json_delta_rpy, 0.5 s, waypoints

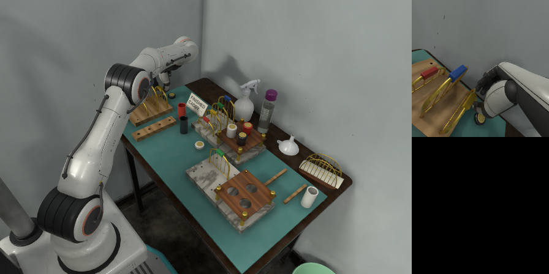R 642 487 57, -1 6 -100, -13 99 6, 29, tips 21 41 177, 34 92 178, 9 92 178, -14 57 94, -30 56 85. Base. Camera 44 -465 808, 51 52 -69, 75 -66 5

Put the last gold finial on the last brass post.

{"arm": {"position": {"x": 2.8, "y": -0.2, "z": -8.4}, "grip": 0.18, "thumb": {"thumb_x": 1.0, "thumb_y": 4.0, "thumb_z": -1.0}, "index": {"index_x": 0.0, "index_y": -1.0, "index_z": 0.0}, "middle": {"middle_x": 0.0, "middle_y": -2.0, "middle_z": -1.0}, "ring": {"ring_x": -0.1, "ring_y": 0.9, "ring_z": -0.9}, "little": {"little_x": 0.2, "little_y": -0.6, "little_z": -0.6}}}
